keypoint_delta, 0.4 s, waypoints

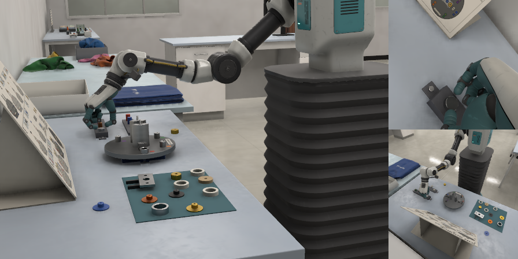R -299 385 1526, 1 100 0, -83 1 -56, 13, tips 17 27 106, 17 67 108, 6 43 74, -10 40 66, -22 39 60. Base. Camera 407, -1 25 97, 100 2 0

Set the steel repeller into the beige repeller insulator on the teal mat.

R501509500503500502495500497t501500501i500501500m500500500r500500500l500500500 B500500500
